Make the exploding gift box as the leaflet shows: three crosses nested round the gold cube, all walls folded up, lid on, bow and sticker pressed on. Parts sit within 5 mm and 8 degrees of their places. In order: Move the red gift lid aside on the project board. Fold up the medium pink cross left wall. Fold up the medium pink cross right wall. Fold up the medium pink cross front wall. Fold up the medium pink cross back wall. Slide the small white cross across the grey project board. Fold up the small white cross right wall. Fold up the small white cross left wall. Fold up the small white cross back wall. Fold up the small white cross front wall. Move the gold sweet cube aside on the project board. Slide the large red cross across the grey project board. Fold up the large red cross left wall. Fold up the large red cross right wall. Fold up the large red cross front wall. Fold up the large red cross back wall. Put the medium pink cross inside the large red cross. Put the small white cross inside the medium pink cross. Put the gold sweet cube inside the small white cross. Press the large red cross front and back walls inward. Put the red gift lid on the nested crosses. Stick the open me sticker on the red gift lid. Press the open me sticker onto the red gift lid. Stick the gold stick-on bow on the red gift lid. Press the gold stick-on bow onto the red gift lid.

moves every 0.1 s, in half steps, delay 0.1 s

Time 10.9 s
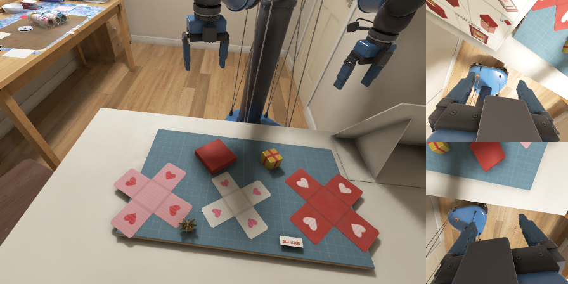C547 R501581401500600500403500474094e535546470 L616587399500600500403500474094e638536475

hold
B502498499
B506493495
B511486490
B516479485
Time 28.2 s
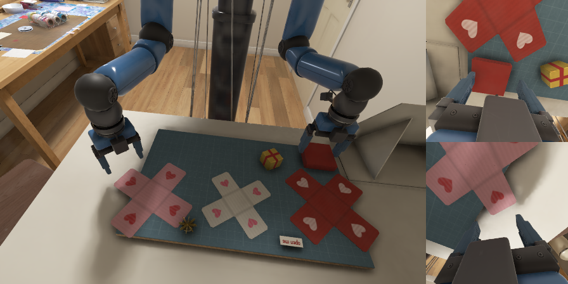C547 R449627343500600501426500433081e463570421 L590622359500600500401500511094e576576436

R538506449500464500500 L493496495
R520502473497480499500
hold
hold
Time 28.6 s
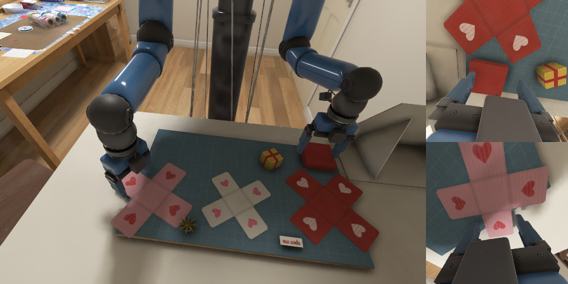C547 R458628331500600501448500415081e465566411 L589621357500600500401500511094e576576435

hold
hold
R499500498
hold
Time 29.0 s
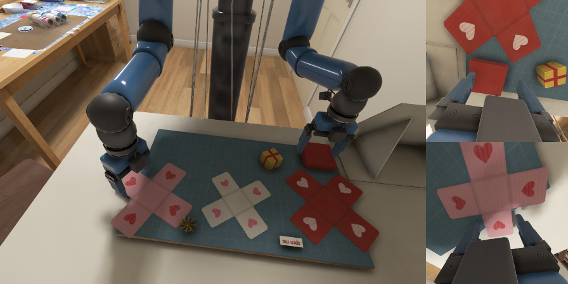C547 R458628331500600500448500415081e465566411 L588621358500600500401500511094e576576435

hold
hold
R498514501
R498528501
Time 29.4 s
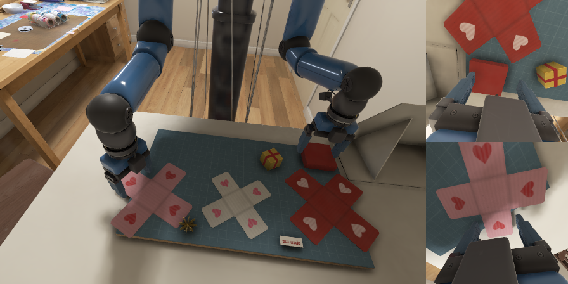C547 R458629331500600500448500415081e465566411 L589621358500600500401500511094e576576435

R500526500
R500518500
hold
R501508502
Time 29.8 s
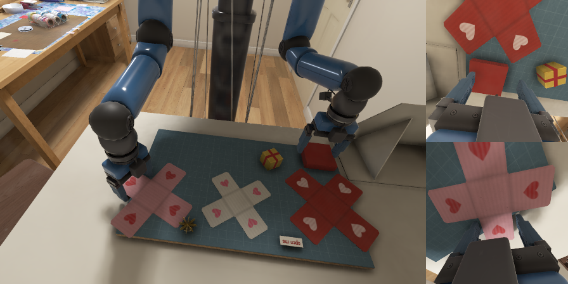C547 R458633331500600500448500415081e465566410 L589621358500600500401500511094e576576435

hold
hold
R501506502
R501502502500500500484
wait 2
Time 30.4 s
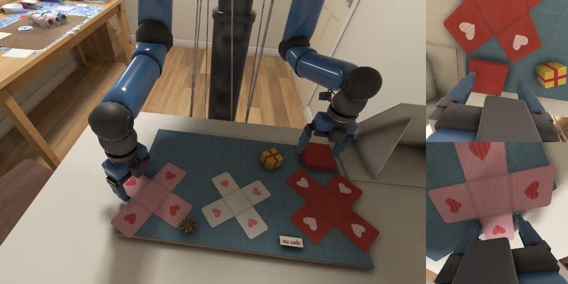C547 R458633331500600501448501415081e465566410 L589621358500600500401500511094e576576435

hold
R503502501
hold
R504502503498498501496
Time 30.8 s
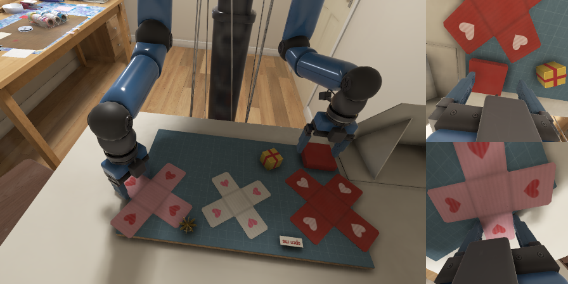C547 R457633331500600500447501415069e465566410 L588621358500600500401500511094e576576435

R506500515500496500500
R507500530500492500500
R507500546500488500500
R508500557500486500500
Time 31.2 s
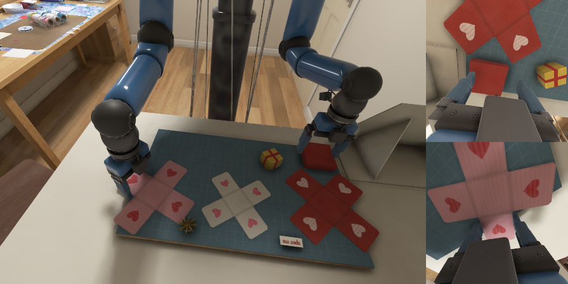C547 R458633334500600500450500413068e465567414 L589621357500600500401500511094e576576435

R508500553500486500500
R506500536500490500510
R502500517500496500506
R500500504
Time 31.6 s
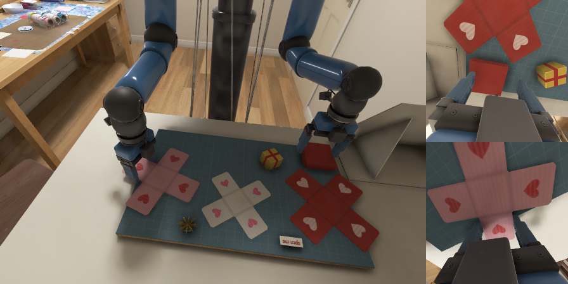C547 R460633345500600500458500409068e467572425 L589621358500600500401500511094e576576435

hold
hold
hold
hold
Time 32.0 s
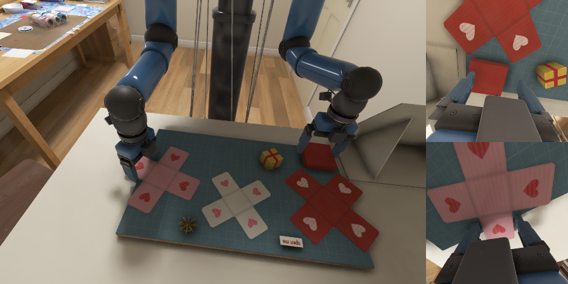C547 R460633345500600500459500409078e467572425 L589621357500600500401500511094e576576435

hold
hold
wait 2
R500484500
R501472497500500500460 L493496499501500502460
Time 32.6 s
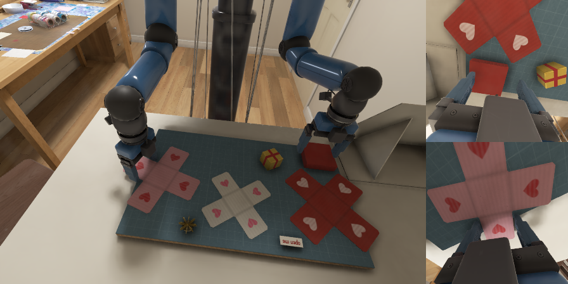C547 R460632345500600500459500409074e467572425 L589621358500600500401500511094e576576435

R500478484500500500460 L452492492504502507460
R502492470500500500460 L410490485507506517460
R500498463 L392490482510510522460
R499500462 L388488479512510526460
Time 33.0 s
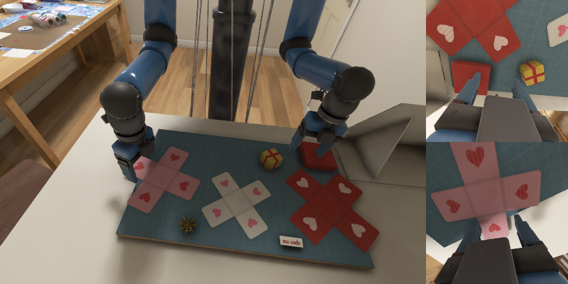C547 R460629341500600500459500409069e466571422 L575619355492600504401491514064e576576433

R499498462500500500460 L388490479511510528460
R502496462500500500460 L389492481509510529460
R503496464500500500467 L389494481509510529472
R501498465 L388496479509510529500
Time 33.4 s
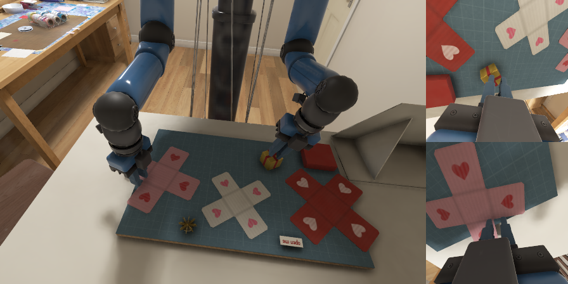C547 R460628332500600500459500409011e466567413 L551617351473595513407470520007e575574423

R500498463 L388500479507510530500
R500498463 L388504479507510530500
R500498463 L389510481506510528500
R502498462 L388512484505508529500
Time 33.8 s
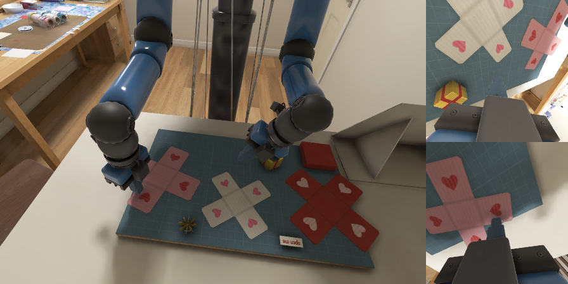C547 R461628323500600501459501409000e466561402 L523619346453585523418448525000e569571410

R503496464 L390514487504506528500
R501496465 L390518487505506525500
R500496463 L391522489504506523500
R500498463 L394522490504504523500
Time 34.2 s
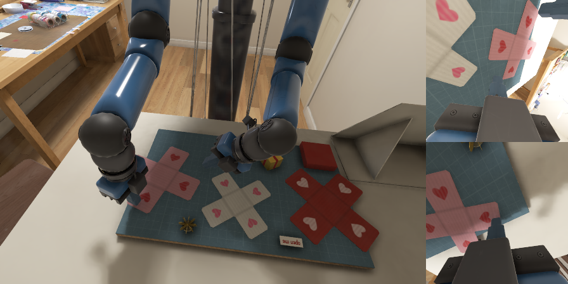C547 R461628316500600501459500409000e466557396 L502622343440575528430434527000e564568403

R500498470 L414518492501502518500
R501498481 L438514495500502512500
R501496490 L470508498
L493500499499500503500
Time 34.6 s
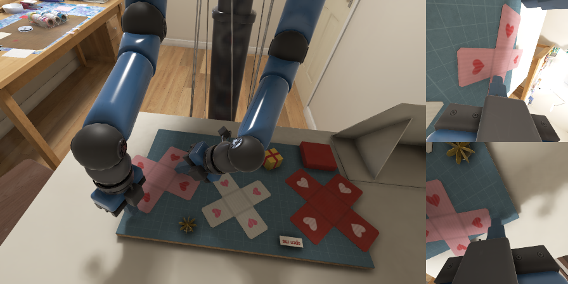C547 R461628310500600501459501409000e465550388 L485626342433567531438426527000e556561394

hold
hold
R503516501500498500500 L491516505
R505532502 L481530508500498500500
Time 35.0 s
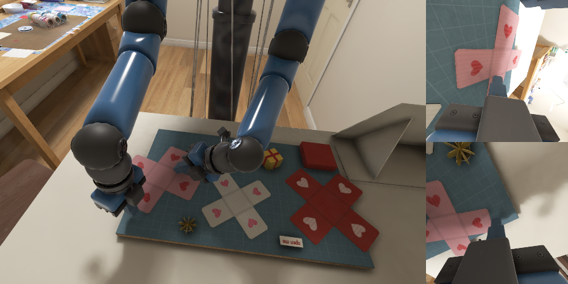C547 R461628310500600500459500409000e465549388 L485626342432567530439426528000e555561393

R505530502 L487528505
R502518504 L496520502
R504506507
R505504513 L503508501
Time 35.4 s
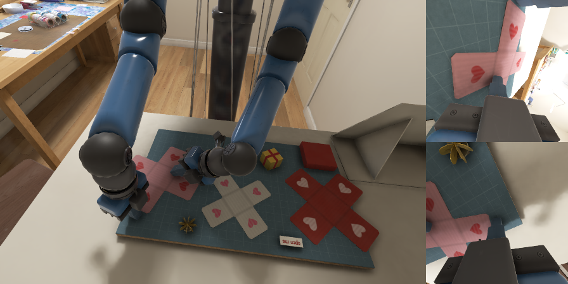C547 R462633311500600500459500409000e466547386 L482631343432567530439425527000e553559391

R503502510
R503500505
R503494505
R503484505
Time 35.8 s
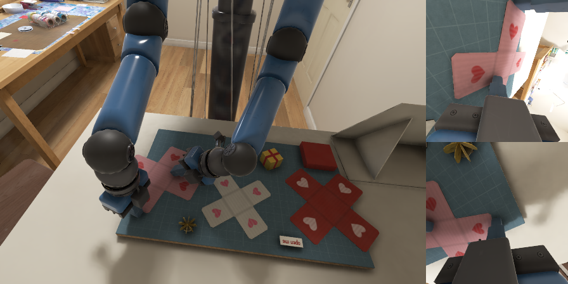C547 R463632312500600500459499409000e466550388 L482631343432566530439425527000e553559391

R505472509
R506462515
R511454524
R516456533
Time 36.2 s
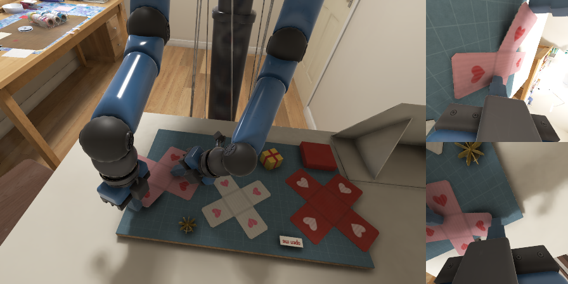C547 R463625313500600499459499409000e466553392 L482631343432566530439425527000e553559391

R519468542
R522482549
R526500556
R525514559
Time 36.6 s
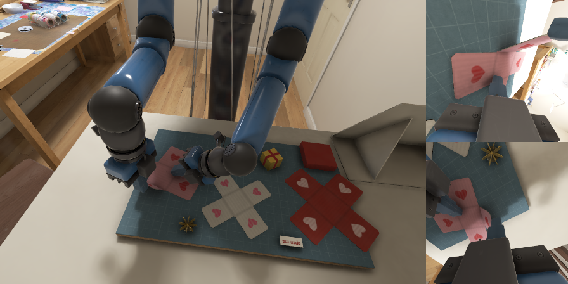C547 R467618322500600499459499409000e468560401 L482631343432566530439425527000e553559391

R520508544
R517510536
R515516531
R511520528
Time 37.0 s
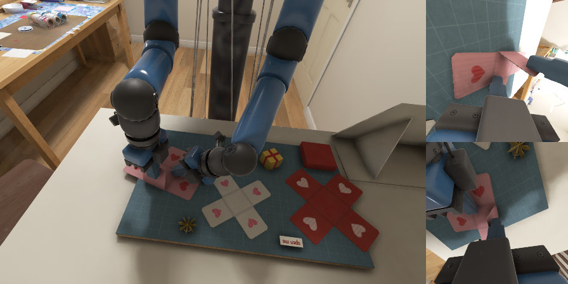C547 R472620332500600500459500409000e470566411 L482631343432566530439425527000e553559391

R509518520
R506514511 L506506499
R504512507 L530494488
R503510505 L556474476
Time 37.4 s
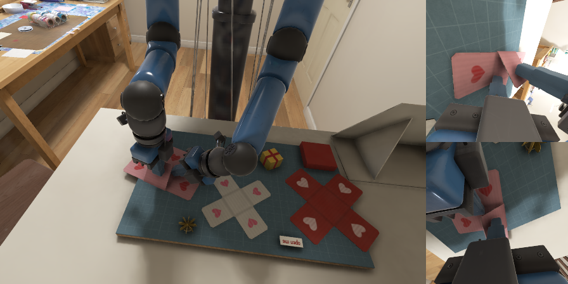C547 R473624336500600500459500409000e470568416 L483631342432567530439425527000e553559391

R504516507 L560446472
R506524511 L552434478
R506530511 L531456490
R502530508 L508484498
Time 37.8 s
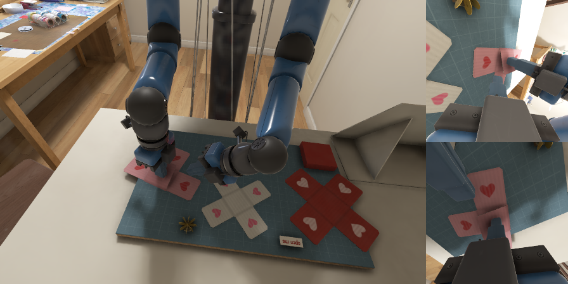C547 R474628338500600500459500409000e470569417 L495620337432567529439426527000e560562393

R499518503
R498506501
hold
hold
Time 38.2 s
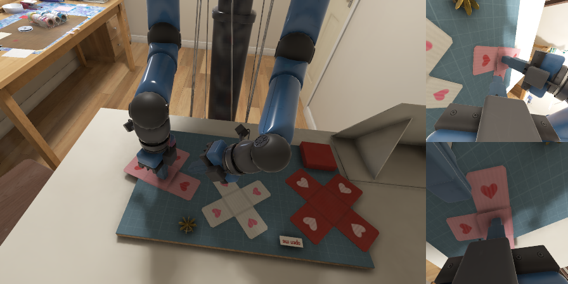C547 R475631338500600500459500409000e470569418 L495619337432567530439426527000e560562394

hold
hold
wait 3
R496486493
R491470484
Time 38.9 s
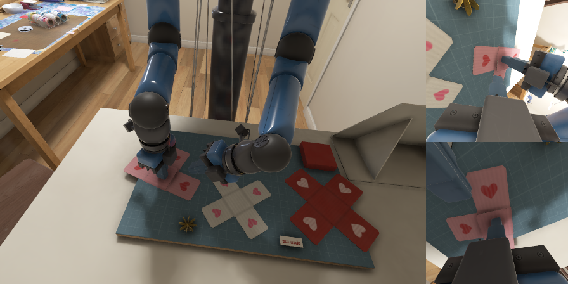C547 R475631338500600500459500409000e470569418 L495619337432567530439426527000e560562394

R488466474
R485472469
R484480463
R484490463
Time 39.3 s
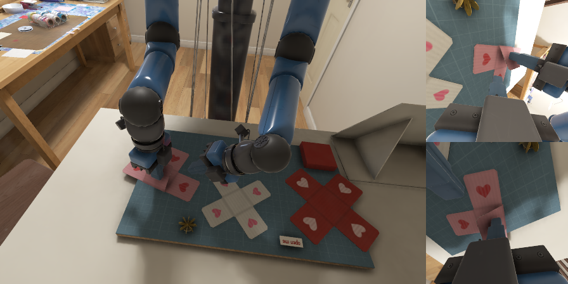C547 R472625333500600500459500409000e470567413 L495619337432567530439426527000e560562394

R484492466
R486484471499504498500 L499500503497502499500
R492450481496522489500 L495504516479516495500
R494416494497542479500 L490508533463532491500
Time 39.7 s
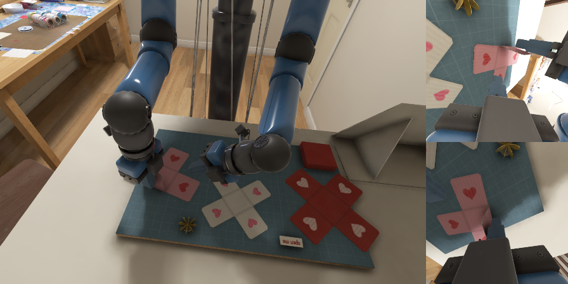C547 R469622326501600500458501409000e469563406 L495619337432568530439426528000e560562394

R493416513498550471500 L487508539458540489500
R494436526500552470500 L485508540458542489500
R494462540503554469500 L487510539459544488500
R495484546505554468500 L489510538460546485500
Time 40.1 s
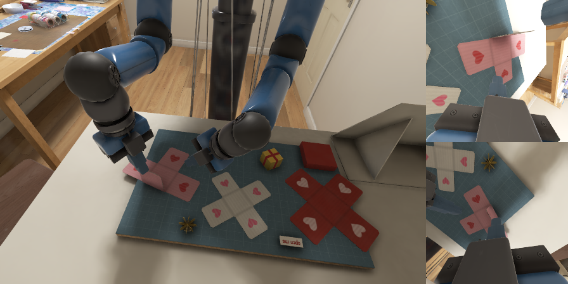C547 R467606327519598495430510429000e464565408 L493621345446581524447445564000e559566403

R496504550507552467500 L488510536464548483500
R495518553509550466500 L487510539468548483500
R494532551510550465500 L487508539470550482500
R493542545511550462500 L487508539472550481500
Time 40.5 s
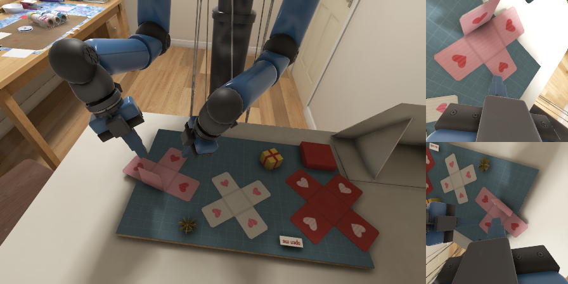C547 R466606338540591488413533463000e461570421 L490624353464592516471473592000e556569410

R491548534513548461500 L486510537476552481500
R494552522514546463500 L486510537478552480500
R492556502516544462500 L488510536479552478500
R492554486517540461500 L488510536483552477500
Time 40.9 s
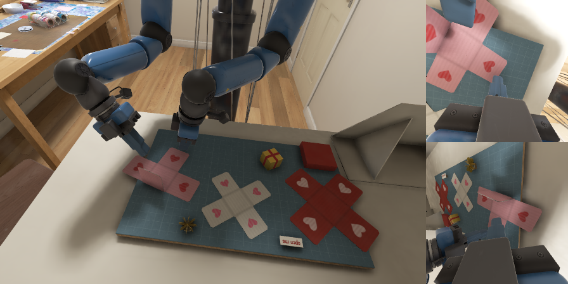C547 R464616346558578478420559499000e461573433 L487626362483598508508494600000e552569415

R493542474514532467500 L489506529489542481500
R495528473510522476500 L493504520492530486500
R496514484505512488500 L498504513496516493500
hold
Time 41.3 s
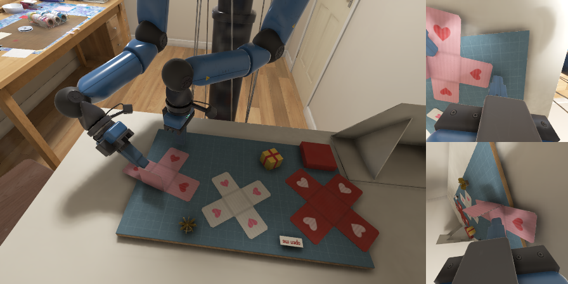C547 R463625341570565470440576525000e457572429 L485627368499600500539500592000e548569417

hold
R503498501
hold
hold
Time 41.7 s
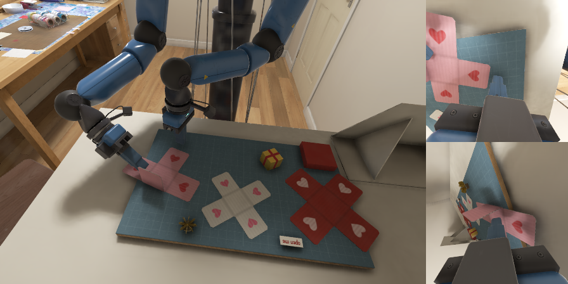C547 R463626340570564469441577526000e457572429 L485627369500600500541500591000e548569418

R508516489 L500516496
R516530480500502500500 L502530492500502500500
R512528484 L501528493
R503518494 L499516494
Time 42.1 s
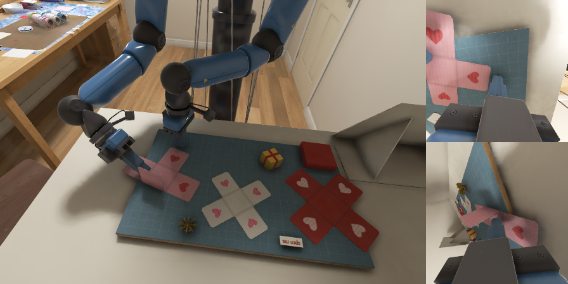C547 R465629338570564469442577526000e457571427 L485631368500600500541500591000e548569417

R500510500 L496506493
L494502489
L496502489
L498500492
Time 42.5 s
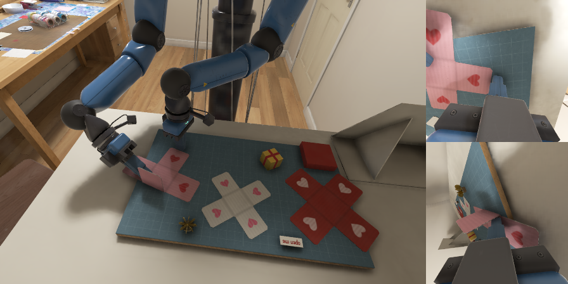C547 R465631337570564468442577526000e456571425 L484633367500600500541500591000e546568416

L498494496
L498484496
L496470493
L493458488
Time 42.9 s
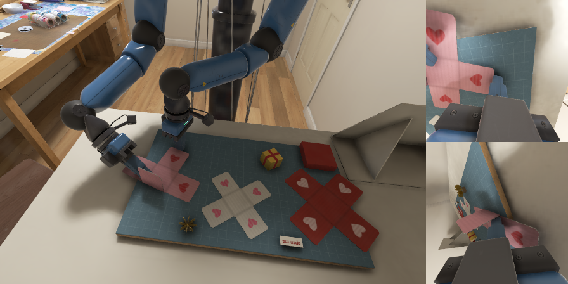C547 R465631337570564468442577526000e456571425 L484631366500600500541500591000e546568415

L488452479
L484452467
L480464459495500503500
L476480452489500504500
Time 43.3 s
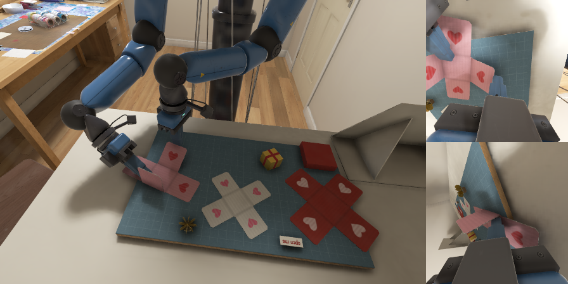C547 R465631337570564468442577526000e456571425 L482621362500600500541500591000e544566412

L475498445485500506500
L476504447486500508500
L480508454486500508500
L482510462485500506500
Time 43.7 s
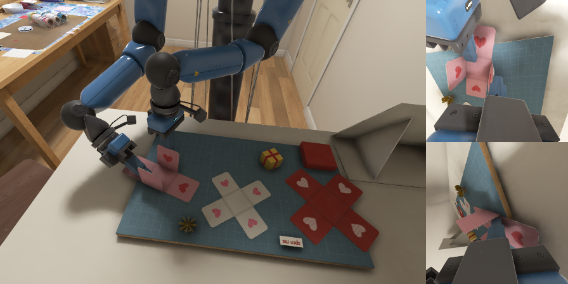C547 R465631337570564468442577526000e456571425 L477619351496600491541510591000e540563408

L485514469491500505500
L487516473
L491516480
R496506505 L495514487
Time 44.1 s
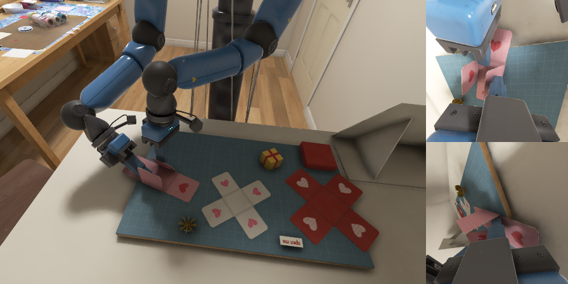C547 R465631337570564468442577526000e456571425 L474622344493599484541517590000e538561406

R472492515 L495510491
R446474527 L496510493
R440448528 L496516493507500496500
R450434525 L495522491514500492500
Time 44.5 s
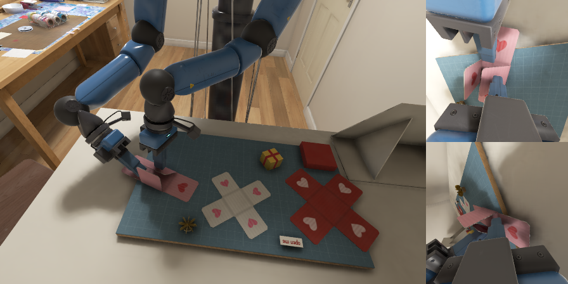C547 R457627341570564468442577527000e455572428 L473626341493599485541516590000e535558402

R471454514 L495524491516500491500
R490484503 L497522495517500493500
L500512496513500495500
R500500500 L502502499507500496500
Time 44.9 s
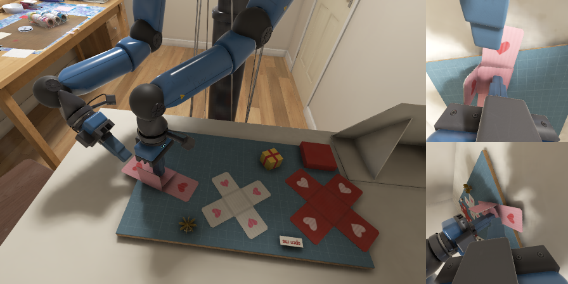C547 R452619343570564468441577527000e454572429 L472631340499600498541503591000e528547393

L501498502504500498500
hold
hold
L500500500
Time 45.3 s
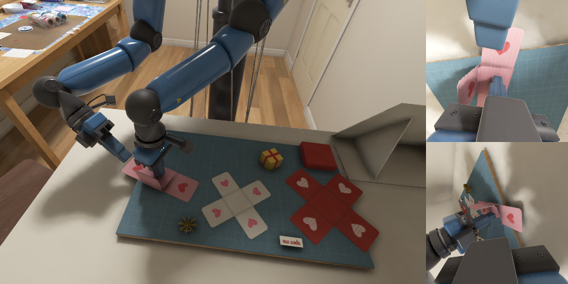C547 R452619343570564468441577527000e454572429 L472630340500600500541500591000e527545392

hold
hold
hold
hold
